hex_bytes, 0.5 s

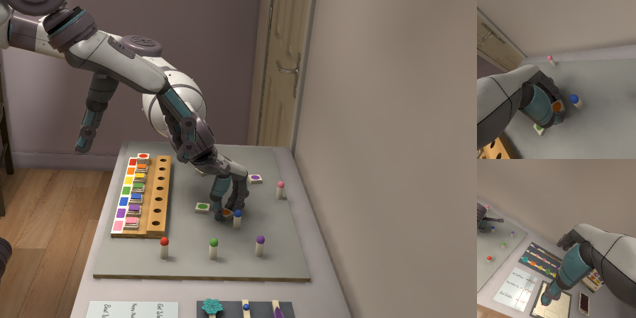R -126 333 705, 0 100 0, 100 0 7, 119, tips 21 -14 152, 30 130 154, 6 130 155. L 24 690 1121, 0 100 0, -63 -1 -77, 29, tips 21 -32 153, 33 -82 154, 9 -82 154. Base. Camera 722, 3 44 90, 100 -8 0

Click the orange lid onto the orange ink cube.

8008008008008008000008008008008008008008008008005AB81461F80E8139A5E2B8008008008068107FB80080F801800800800
